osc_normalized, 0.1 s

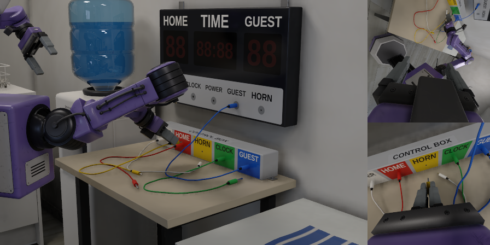R 504 -393 893, 56 -52 -64, -67 -74 1, 10. L 464 60 1150, -22 -67 -71, -19 -69 70, 94. Camera -1030 -910 1305, 93 29 -21, 30 -95 0

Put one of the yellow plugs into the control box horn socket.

[0.071, -0.065, -0.065, -0.001, 0.002, 0.035, 0.99, 0.000, 0.000, 0.000, 0.000, 0.000, 0.000, -1.00]
